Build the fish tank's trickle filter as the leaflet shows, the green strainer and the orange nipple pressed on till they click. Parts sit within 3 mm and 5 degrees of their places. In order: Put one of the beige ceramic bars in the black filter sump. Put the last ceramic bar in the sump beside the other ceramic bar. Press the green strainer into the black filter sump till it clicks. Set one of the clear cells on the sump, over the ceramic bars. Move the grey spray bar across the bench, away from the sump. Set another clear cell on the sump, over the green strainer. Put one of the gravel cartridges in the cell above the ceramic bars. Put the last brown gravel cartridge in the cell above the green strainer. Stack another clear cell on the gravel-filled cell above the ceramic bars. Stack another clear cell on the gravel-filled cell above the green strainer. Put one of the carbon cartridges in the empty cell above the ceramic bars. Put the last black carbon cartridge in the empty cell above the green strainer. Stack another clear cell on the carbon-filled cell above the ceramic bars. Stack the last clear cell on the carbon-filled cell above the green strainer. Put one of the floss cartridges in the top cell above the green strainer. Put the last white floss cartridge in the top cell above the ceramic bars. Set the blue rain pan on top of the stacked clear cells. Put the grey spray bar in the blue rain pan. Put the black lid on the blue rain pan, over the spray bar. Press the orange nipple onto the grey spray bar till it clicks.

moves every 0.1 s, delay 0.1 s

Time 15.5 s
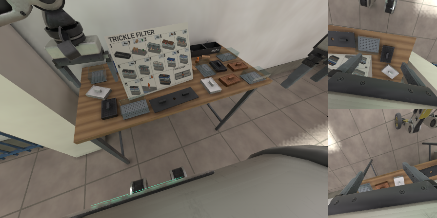C554 R608556317500600500403500475110e623500246 L445560324500600500403500475110e394514274 E485554

hold
R500497500 L500497500
R500490500e500491500 L500490500e500491500
R500482500e500482500 L500482500e500482500
R500477500e500478500 L500477500e500478500
R500478500e500479500 L500478500e500478500
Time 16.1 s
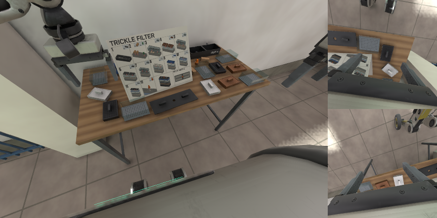C554 R608555317500600500403500475110e623501246 L445559324500600500403500475110e394515274 E485554

R500481500e500479500 L500481500e500480500
R500489500e500484500 L500489500e500486500
hold
hold
hold
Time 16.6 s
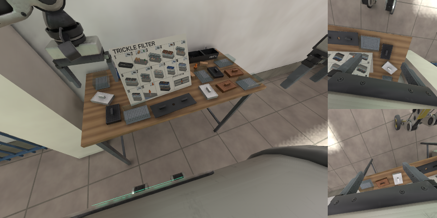C554 R608556317500600500403500475110e623500246 L445561324500600500403500475110e394514274 E485554

hold
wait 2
L501500502501500499500
L501501504503501498500
L502502507505502498500
L503501511507502497500
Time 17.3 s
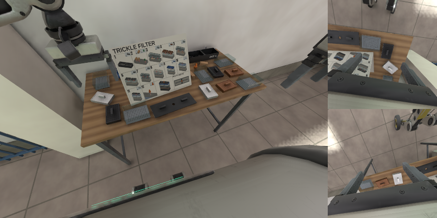C554 R608556317500600500403500475110e623500246 L445560325501600502403502476110e394515273 E485554

L504501514508502495500
L504501516511503494500
L504500519513504494500
L504497522515505493500
L504495524517506493500
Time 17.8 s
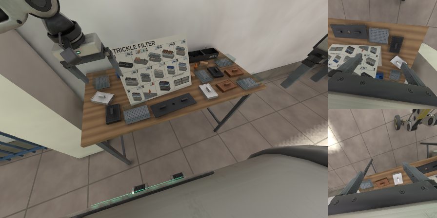C554 R608556317500600500403500475110e623500246 L447561333511598519403514482110e391518271 E485554

L504492525520506493500
L504487527522507493500
L503484527524507494500
L502479525526508495500e490508487
L502474523528509496500e489507485
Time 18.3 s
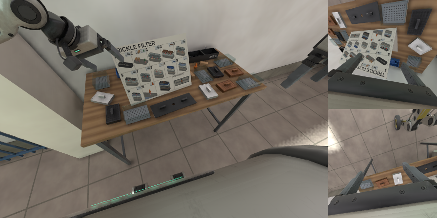C554 R608556317500600500403500475110e623500246 L450555347527581551405530503110e386523266 E485554

L501468520530510496500
L500464515531510498500
L499459510533510500500
L499455503535510502500
L498453495537511504500
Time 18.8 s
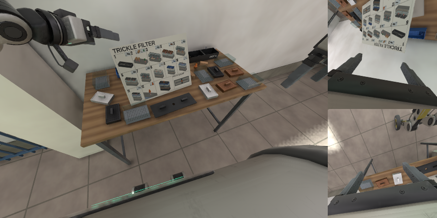C554 R608556317500600500403500475110e623500246 L450537356543541580410522537110e381528258 E485554

L497452486539511507500
L497452477541510511500
L497453468543510515500
L497457459545509521500
L499465450548507527500
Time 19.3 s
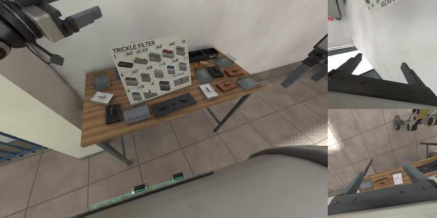C554 R608556317500600500403500475110e623500246 L449511347559487580421471553110e375532245 E485554

L503477443550506532500e494505469
L505492442549505537500e495503468
L506507445546505540500
L505519449543506541500
L503531453540507542500
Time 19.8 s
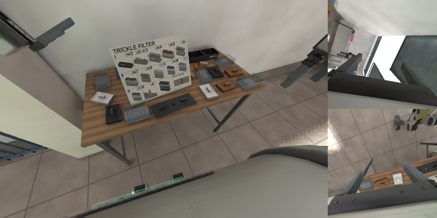C554 R608556317500600500403500475110e624500246 L450503317583472549469405499110e372532227 E485554

L499540458536508542500
L493547462532509542500
L486551466527511543500
L478553469523513543500
L471551471518514541500
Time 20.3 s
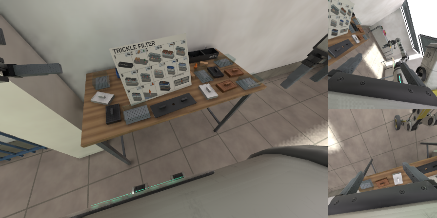C554 R608556317500600500403500475110e623500246 L447525295593520529535430438110e372526211 E485554

L465548473514514540500
Re500501500 L460543475510514538500e505489483
L456536476506514536500e505487485
L455530476503514534500
L455522477501512531500
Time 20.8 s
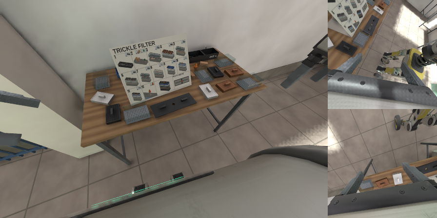C554 R608556317500600500403500475110e623500246 L427550280564574519547482414110e374520200 E485554

L456516478498511528500
L459511479497510525500
L463507481496508522500
L467503483495506519500e504490493
L472500485495505515500
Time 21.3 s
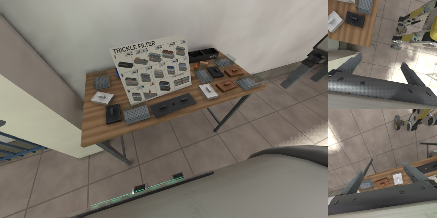C554 R608556317500600500403500475110e624500246 L404558268522597508532500405110e377515194 E485554

L478499488496504512500
L483499491497503510500
L489499493498502507500
L494499496499501504500
hold
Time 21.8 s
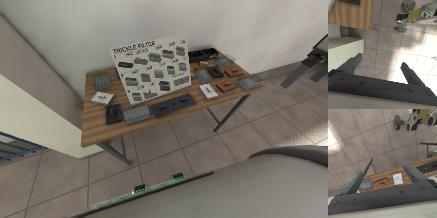C554 R608556317500600500403500475110e624500246 L393558262501600501525500403110e379511191 E485554

hold
hold
hold
R501500502501500499500
R502499506504500498500
R502499510506500496500
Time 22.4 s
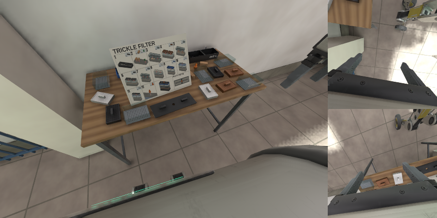C554 R608556318501600501403501475110e623500246 L392558261500600500525500403110e379511191 E485554

R504498513508500494500e498495498
R504496516511500494500e497493497
R503494520514499493500e497493496
R502491524516497492500e497493497
R501488527518496491500e496492497
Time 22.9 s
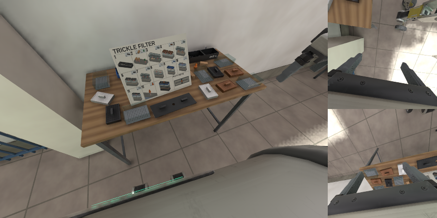C554 R610554326512597521405518476110e623498245 L392558262500600500525500403110e379511191 E485554

R497485529520494491500e496491496
R491481530521492491500e495490496
R485476531523489491500e494488496
R477473531524485492500e494488496
R468471530523480492500e494489497
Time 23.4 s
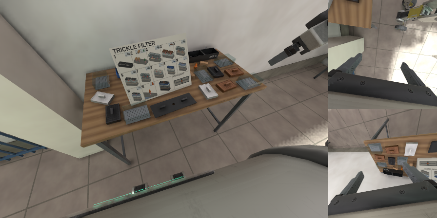C554 R605543343521578559414544474110e620492244 L392558262500600500525500403110e379511191 E485554

R460471528523474490500e495492499
R453471523523469487500e497495499
R445473515522465486500e498496500
R436477505520461485500e498497501
R429484493518459484500e498497502
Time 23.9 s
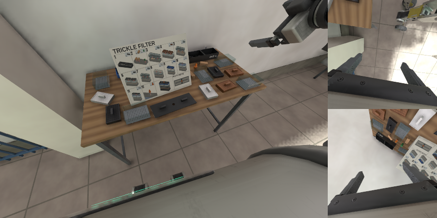C554 R580528355491544589447574458110e618488244 L392558262500600500525500403110e379511191 E485554

R426492479516457484500e498497502
R426501464513454484500
R430510450511453482500
R441515443513452480500e501501502
R457514444518452478500e506509502
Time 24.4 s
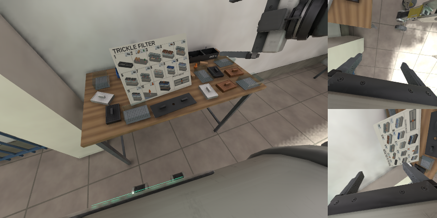C554 R541528337434535566511592462110e616485245 L392558261500600500525500403110e379511191 E485554

R475512450525453477500e509515502
R489512457530454477500e510518503
R501515463532455476500e510519504
R511521468531457476500e509520505
R519526474528459476500e509519506
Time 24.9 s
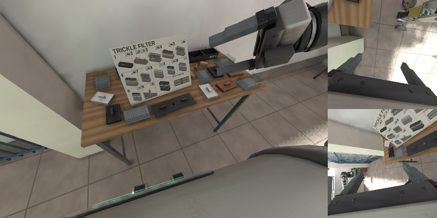C554 R532536313416551519554574540110e620492245 L392558262500600500525500403110e379511191 E485554

R526528481526462476500e508518506
R532528487523464476500e507517507
R537526493520466476500e506516508
R540523498517469477500e505515508
R540519502515472478500e504513507
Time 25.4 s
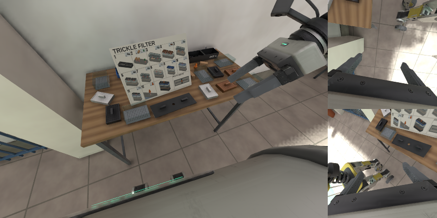C554 R549551304442582497528524593110e624502248 L392558261500600500525500403110e379511191 E485554

R540515505512476478500e503512508
R538512507510479479500e503512508 L500500500
R535508508508481481500e503511507
R532505508506484483500e502509507
R529502508504487485500e501507507
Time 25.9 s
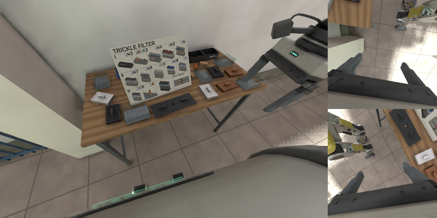C554 R569558307479598497492501600110e626508252 L392558262500600500525500403110e379511191 E485554

R524501507503490488500e501506505
R519500505502492490500e501506504
R514499504502494492500e500504504
R509499503501496495500e500503503
R505500502500498497500
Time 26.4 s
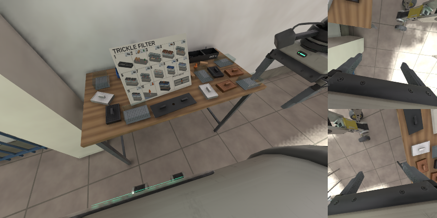C554 R580558310498600500476500597110e626511254 L392558262500600500525500403110e379511191 E485554

hold
hold
hold
B500500497
B500500491
B500500483
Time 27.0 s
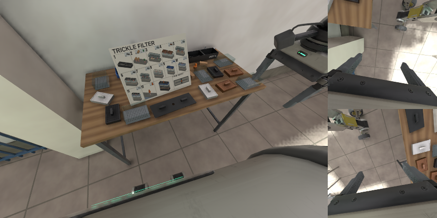C554 R581558310500600500475500597110e626511255 L392558262500600500525500403110e379511191 E485554

B500500474
R501500499 L500500501 B500500466
B500500459
B500500452
L501500500500501500500 B500500445
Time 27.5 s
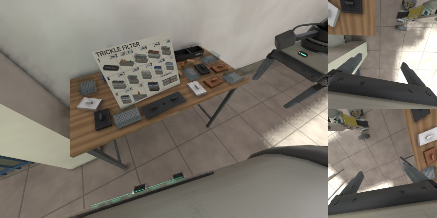C554 R581558310500600500475500597110e626511256 L392558262500600500525500403110e379512189 E485554

B500500439
B500500434
L500500501 B500500429
R501500499500501500500 B500500425
B500500423
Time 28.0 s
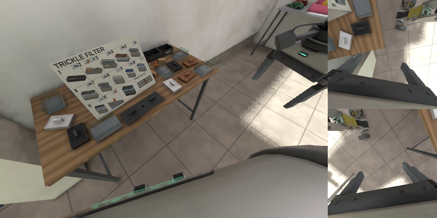C554 R581558310500600500475500597110e625511258 L392558262500600500524500403110e380512188 E485554

B500500421
B500500419
B500500418
B500500418
B500500419
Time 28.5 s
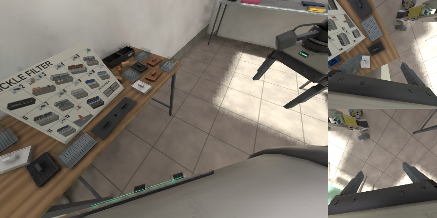C554 R581558309500600500476500597110e625511257 L392558262500600500524500403110e379512188 E485554

B500500422
B500500425
B500500428
B500500432
B500500438
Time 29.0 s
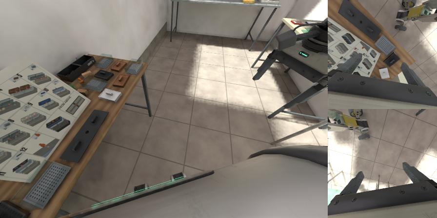C554 R581558309500600500476500597110e625511257 L392558262500600500524500403110e379512189 E485554

B500500444
R499500501 B500500450
L500500499 B500500456
B500500464
B500500472
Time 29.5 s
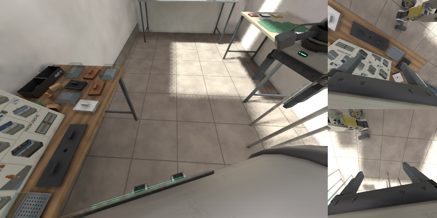C554 R581558310500600500476500597110e626511256 L392558262500600500524500403110e379512190 E485554

R500500500500499500500 B500500480
L499500500 B500500488
R499500500 L499500499 B501500496
B507500500
L500500500 B517500501
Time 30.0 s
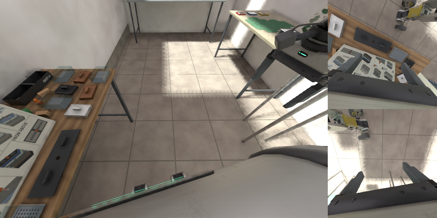C554 R581558310500600500475500597110e626511254 L392558262500600500524500403110e379511191 E485554

B528500500
B538500500
B547500500
R500500501 B554500500
B559500500
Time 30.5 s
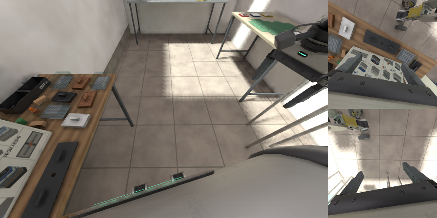C554 R581558310500600500475500597110e627511252 L392558262500600500524500403110e380511188 E485554

B563500500
B566500500
B567500500
B565500500
B562500501
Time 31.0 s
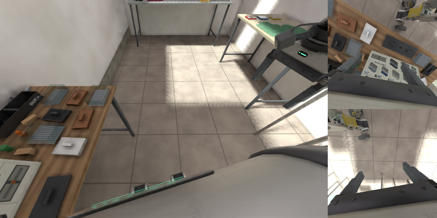C555 R581558310500600500475500597110e627511250 L392558262500600500524500403110e380511187 E485554

B558500501
B552500500
B544500500
B535500500
B525500500
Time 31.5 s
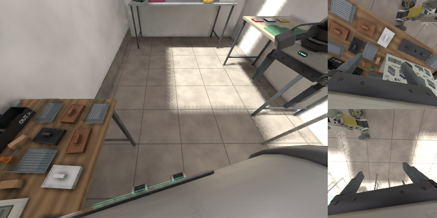C555 R581558310500600500475500597110e627511252 L392558262500600500524500403110e379511189 E485554

B515500500
hold
B500500504
B500500510
B502500516
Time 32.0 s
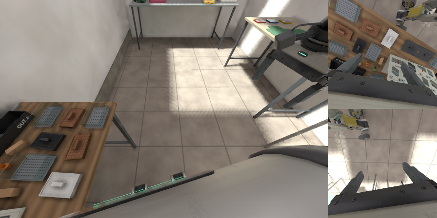C554 R581558310500600500475500597110e626511254 L392558262500600500524500403110e379511192 E485554

B503500521
L500500500500499500500 B504500527
R500500500 L500500499 B505500533
R499500501 B505500539
B505500544
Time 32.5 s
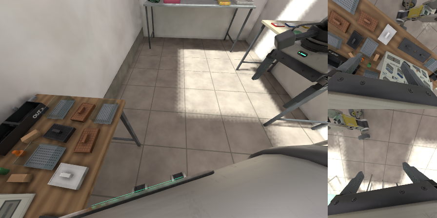C554 R581558310500600500475500597110e627511252 L392558261500600500525500403110e379511193 E485554

B506500549
L500500499 B507501554
B507501558
B507501562
B508500566
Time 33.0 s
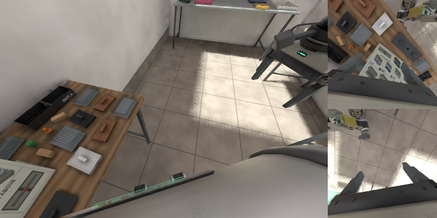C554 R581558310500600500475500597110e627511251 L392558261500600500525500403110e379511193 E485554

B508500570
L499500500 B509500574
R499500500 B509501576
B509501579
B509501581
